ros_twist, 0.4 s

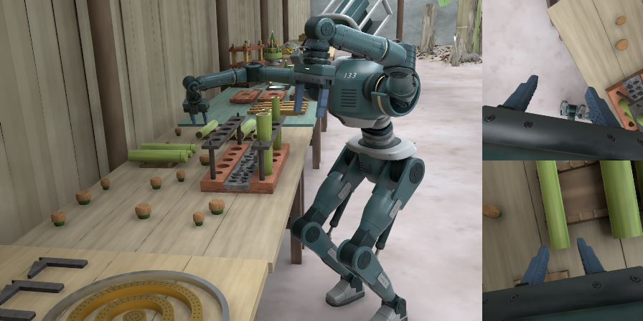R 375 -643 837, -30 -29 -91, -70 71 0, 46. L 585 378 1074, 18 -2 -98, 3 -100 2, 77. Base. Camera 1429 1380 1350, -51 -81 -30, -84 54 -5

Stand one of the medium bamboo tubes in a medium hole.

right_twist: {linear: {x: -0.038, y: -0.062, z: -0.030}, angular: {x: -0.12, y: 0.14, z: -0.05}}
right_gripper: {position: 0.046}
left_twist: {linear: {x: 0.000, y: 0.000, z: 0.000}, angular: {x: 0.00, y: 0.00, z: 0.00}}
left_gripper: {position: 0.077}
cmd_vel: {linear: {x: 0.000, y: 0.000}, angular: {z: 0.000}}
